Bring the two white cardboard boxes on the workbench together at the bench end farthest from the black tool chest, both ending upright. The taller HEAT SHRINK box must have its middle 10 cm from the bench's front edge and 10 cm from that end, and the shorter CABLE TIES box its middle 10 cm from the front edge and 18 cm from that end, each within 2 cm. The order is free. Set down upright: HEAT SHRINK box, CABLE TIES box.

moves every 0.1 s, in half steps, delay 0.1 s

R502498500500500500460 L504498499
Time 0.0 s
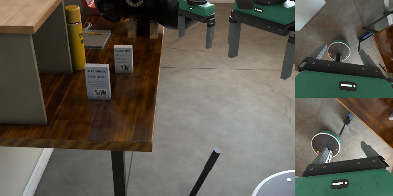C532 R537627542500600500435500576110e555597629 L552585415500600500434500575110e641543391

R490498501500506500460
R468500502500516500467
R442502502500522500500
R417504501500522502500
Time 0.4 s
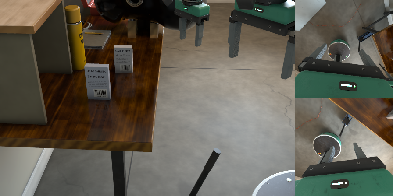C532 R532628542500600500441500581062e555596628 L552585415500600500434500575110e641543391

R404504503500522502500
R400504503500522502500
R400504503500522502500
R400504503500522502500
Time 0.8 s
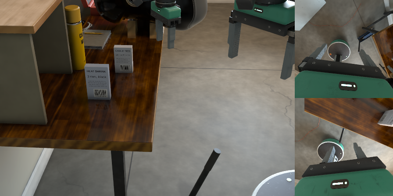C532 R510629542500600500456500590062e550592624 L552585415500600500434500575110e641543391

R399504501500522502500
R397504501498524502500e469452462
R398504503498524502500e466444456
R398502503500522502500e463450448
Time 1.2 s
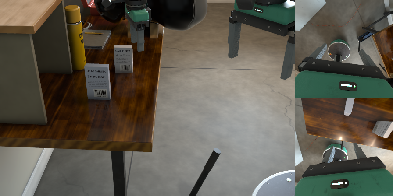C532 R488631542501600500472501596062e543584617 L552585415500600500434500575110e641543390

R399506501500522502500e460452439
R399508501500522502500e461450433
R411512502501522504500e463458432
R427518500501522504500e469464435
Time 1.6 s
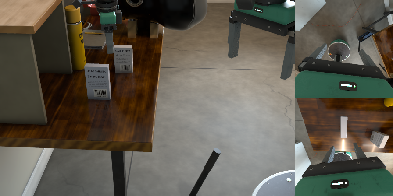C532 R465633543501600500488500599062e536573605 L552585415500600500434500575110e641543390

R450522501498522502500e475480449
R472522500498522502500e483492466
R490518499500516502500e489502481
R498504500500508502500e495502491
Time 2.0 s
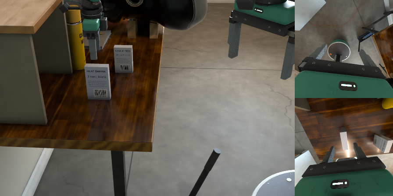C532 R455639543500600500505500600062e531568595 L552585415500600500434500575110e641543390

R502498500
hold
hold
hold
R504496499
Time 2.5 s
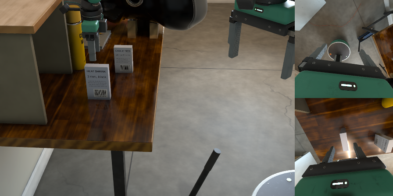C532 R455639543500600500507500600062e531569595 L552585415500600500434500575110e641543390

R506494499
R506492499
hold
hold
hold
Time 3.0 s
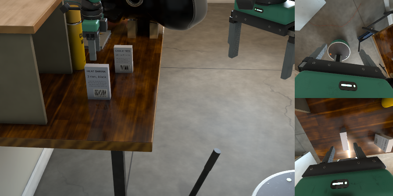C532 R455639543500600500507500600062e531568595 L552585415500600500434500575110e641543390

R504516501e495500491
R504534503e494496487
R503548506e492502485
R503554504e489502481
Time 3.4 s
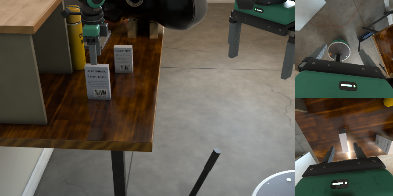C532 R456644543500600500507500600062e531568594 L552585415500600500434500575110e641543390

R504556501500502500500e487502478
R504552499e487506478
R502540500e489506479
R502526500e492504483
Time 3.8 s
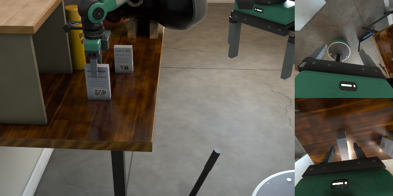C532 R456657544500600500508500600062e529569591 L552585415500600500434500575110e641543390

R504512501e494502489
hold
hold
hold
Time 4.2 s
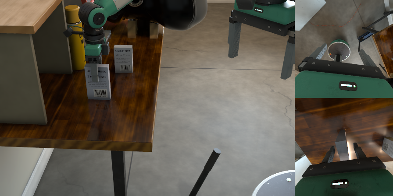C532 R456659544500600500508500600062e529569590 L552585415500600500434500575110e641543390

R502496500500500500460
hold
hold
hold
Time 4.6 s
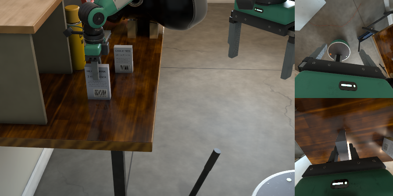C532 R456659544500600500508500600025e529569590 L552585415500600500434500575110e641543390

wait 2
R504494499
R504478499
R505460495
R517450476
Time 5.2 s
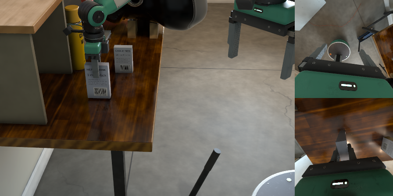C532 R456657543500600500507500600025e529568590 L552585415500600500434500575110e641543390

R532452453
R541468432
R548488421
R550498419
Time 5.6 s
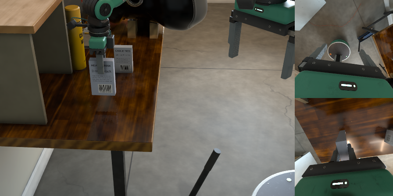C532 R462649532500600500507500600025e530563589 L552585415500600500434500575110e641543390

R550498419
R548498421
R546498423
R540508436
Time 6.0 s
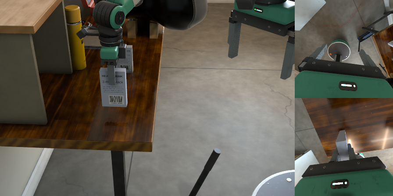C532 R474650513500600500508500600025e528558579 L552585415500600500434500575110e641543391

R530520454
R517526476 L502498502
R511522489
R506512497
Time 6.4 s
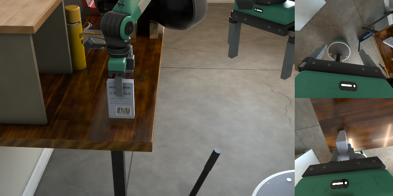C532 R478654506500600500508500600025e527558574 L552585415500600500434500575110e641543391

hold
hold
R502506502
R502516502
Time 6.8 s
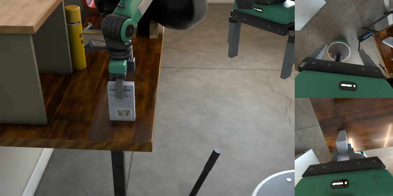C532 R478656506500600500508500600025e526558574 L552585416500600500434500575110e641543391

R502518502
R502512502500498500500
hold
hold
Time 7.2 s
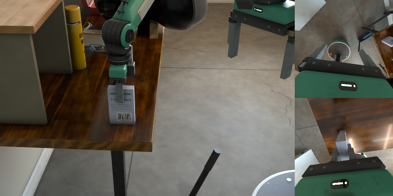C532 R478659506500600500507500600025e526560573 L552585416500600500434500575110e641543391

hold
R502500502500500502537
hold
R502498500500500500500
L504498499
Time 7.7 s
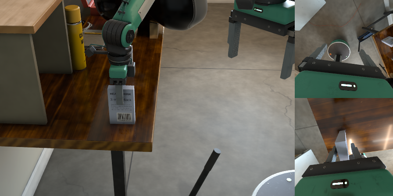C532 R478660507500600500507500600056e526560573 L552585416500600500434500575110e641543391

R504492499
R504476499
R504454501
R503428506
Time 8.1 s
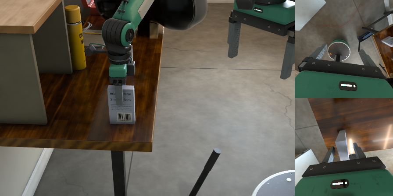C532 R478658506500600500507500600062e526559574 L552585415500600500434500575110e641543391

R502416518
R503436552
R501468585
R499490601
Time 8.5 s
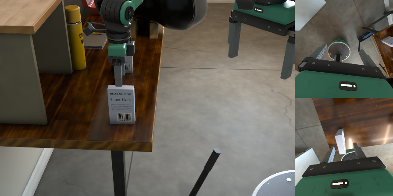C532 R478643512500600500507500600062e530555582 L552585415500600500434500575110e641543391

R500496605
R502496605502502500500
R502494605
R500494605e534558574
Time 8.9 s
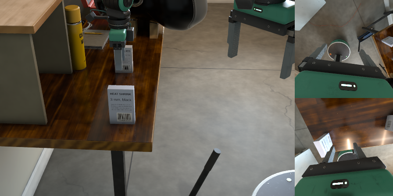C532 R477642534500600499507501600062e537561601 L552585416500600500434500575110e641543391

R500496607
R502498609
R502496607
R502498607
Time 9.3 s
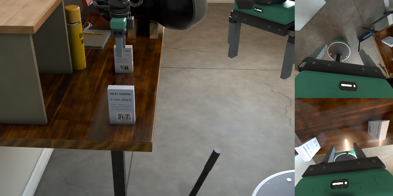C532 R476642556500600499507501600062e545578618 L552585416500600500434500575110e641544391

R502500605e531640524
R503500602e530602512
R505500600e530568510
R505510584e523546507
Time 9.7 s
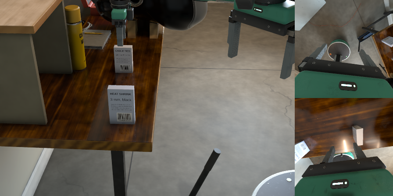C532 R475642578500600499507501600062e553608625 L552585416500600500434500575110e641543390

R502522564e517526506
R501528538e513504508
R500526516e507488509
R503512506e503484508
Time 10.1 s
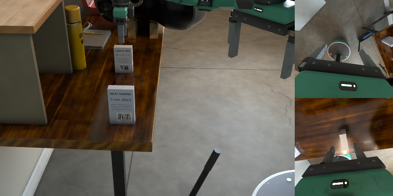C532 R475647592500600499507501600062e558616627 L552585416500600500434500575110e641543390

R504500501e498490502
Re496496499
hold
R502500500
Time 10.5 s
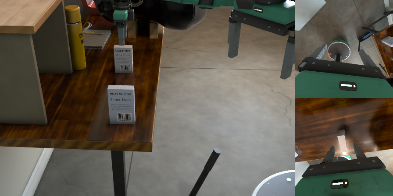C532 R475649593500600500507500600062e559615628 L552585415500600500434500575110e641544391

R501518496
R501536494
R501550496
R502554500
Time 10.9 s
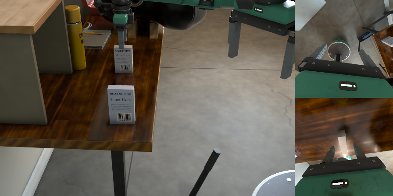C532 R475654592500600500507500600062e559616628 L552585415500600500434500575110e641544391

R504546501
R504532501
R502514500
R502502500
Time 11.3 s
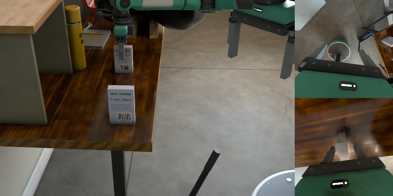C532 R475664592500600500507500600062e560619628 L552585416500600500434500575110e641544391

hold
hold
R504496499500500500461
hold
hold
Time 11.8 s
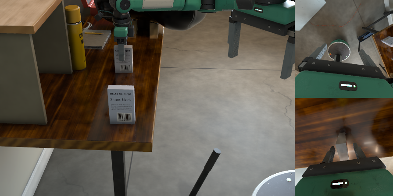C532 R475665592500600500507500600062e560619628 L552585415500600500434500575110e641544391

hold
hold
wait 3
R502494500
R504474497
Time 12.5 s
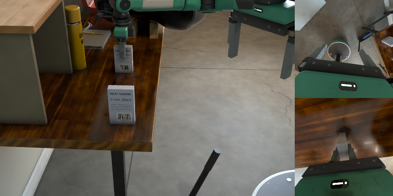C532 R475665592500600500507500600025e560619628 L552585416500600500434500575110e641544391

R505454489
R505450459
R506458425e469446492
R507474402
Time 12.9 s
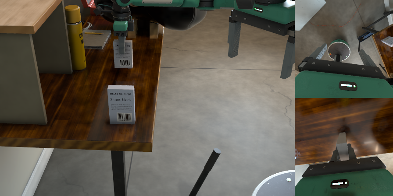C532 R475657585500600500507500600025e558616627 L552585416500600500434500575110e641544391

R506488396
R505496402
R507496412e454328458
R509494412
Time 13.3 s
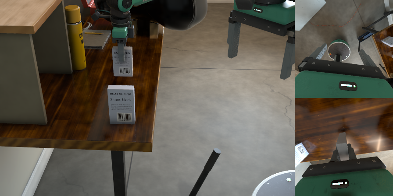C532 R476655564500600501507499600025e549593624 L552585416500600500434500575110e641544391

R508498396
R509500388
R509500386
R508504394
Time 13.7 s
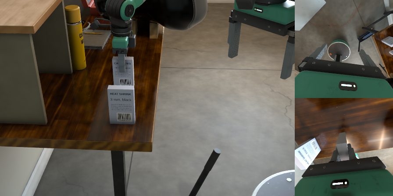C532 R478655543501600501507499600025e539567608 L552585415500600500434500575110e641543391

R509512412
R508520436
R503526465
R502524488
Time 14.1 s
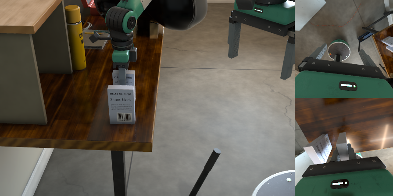C532 R479658526500600501507499600025e532561591 L552585415500600500434500575110e641543391

R504510497
hold
R504496499
hold
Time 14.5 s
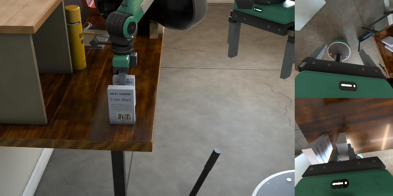C532 R479661526500600500507500600025e531561589 L552585416500600500434500575110e641543391

R502502500
R502510500
R504514499
R504512499500498502500
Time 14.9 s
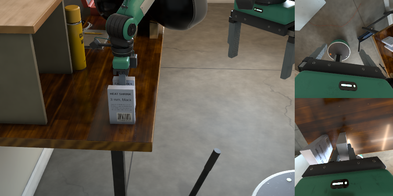C532 R479663525500600500507500600025e530562589 L552585415500600500434500575110e641543391

R504506499
hold
R504498501500500500497
hold
hold
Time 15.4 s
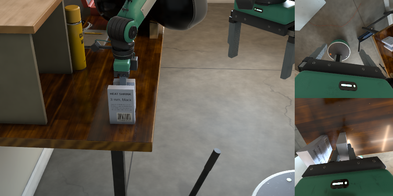C532 R480664526500600500507500600025e530562588 L552585415500600500434500575110e641543391

R502498500
hold
hold
R502500500500500502537
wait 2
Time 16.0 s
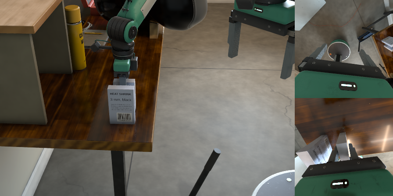C532 R480665525500600500507500600043e530562588 L552585416500600500434500575110e641543391

hold
R504486499
R504470501
R504448501
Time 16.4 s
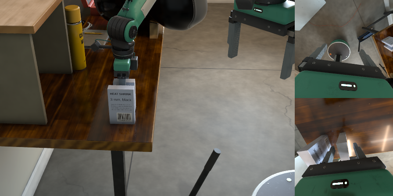C532 R480663525499600500507500600062e530562589 L552585415500600500434500575110e641543391

R502426500
R508414499
R522414499
R534424500500502498500
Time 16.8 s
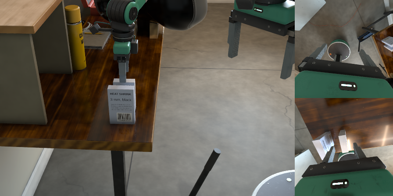C532 R480648525499600500506500600062e533558593 L552585415500600500434500575110e641543391

R540440499
R538456497500500500500
R530470498
R520480499
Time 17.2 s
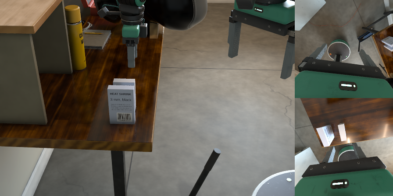C532 R488636525499600500507500600062e538554598 L552585416500600500434500575110e641543391

hold
R506496499
R504498499
hold
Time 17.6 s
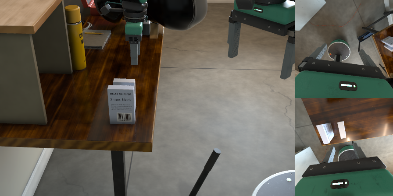C532 R490635525499600500507500600062e539554600 L552585415500600500434500575110e641543391

hold
hold
hold
hold
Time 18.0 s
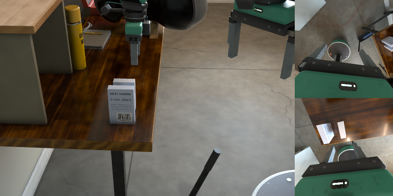C532 R490635525500600500507500600062e539554600 L552585416500600500434500575110e641543391

hold
hold
hold
hold
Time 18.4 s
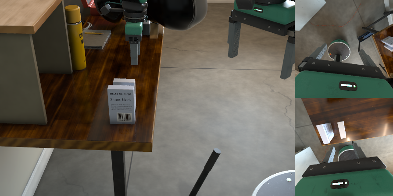C532 R490635525500600500507500600062e539554600 L552585416500600500434500575110e641543391

done
